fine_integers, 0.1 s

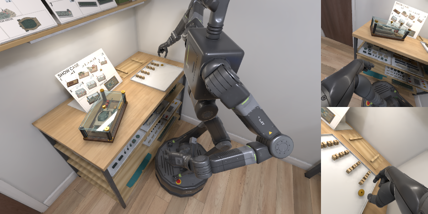R 125 -700 106, 4 -1 -100, 91 -42 4, 21, tips 14 21 124, 15 72 125, 6 43 74, -10 40 66, -21 39 60. L 152 257 55, -21 -72 -66, -97 9 21, 96, tips 15 12 123, 21 -106 124, 4 -106 125, -13 -107 122, -28 -104 102. Base. Camera 286 685 804, -8 -71 -70, -99 10 1
12532,-69982,10637,26214,16804,494,2137,1446,2118,12421,1530,7188,12503,609,4321,7447,-1009,4037,6622,-2122,3936,6008,15235,25688,5499,16589,-16560,5140,9600,1505,1199,12309,2110,-10566,12424,400,-10619,12530,-1254,-10691,12154,-2813,-10437,10222,0,0,0

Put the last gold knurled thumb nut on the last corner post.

12666,-69963,5990,26180,16793,400,2130,1461,2115,12423,1509,7194,12498,604,4322,7458,-1012,4041,6626,-2092,3937,6017,15237,25666,5506,16579,-16548,5141,9600,1502,1195,12310,2112,-10563,12424,400,-10617,12531,-1257,-10692,12153,-2815,-10435,10223,0,2,4
